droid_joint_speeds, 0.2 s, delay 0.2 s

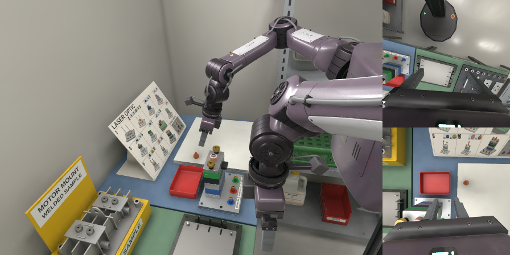R joints 103 67 -113 111 -65 -12 -45, 499 -313 176, 30 -1 -96, -6 -100 0, 38. L joints 151 34 -129 139 -54 32 -172, 323 130 303, 0 0 -100, 0 100 0, 110. Torso joints 826. Base. Camera 387 491 782, 15 -82 -56, -99 -12 -9

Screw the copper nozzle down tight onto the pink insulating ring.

[-0.31, -0.52, -0.15, -1.24, 0.01, 0.66, -0.82, 0.66, 0.00, 0.00, 0.00, 0.00, 0.00, 0.00, 0.00, 0.00, 0.000, 0.000, 0.000, 0.00]
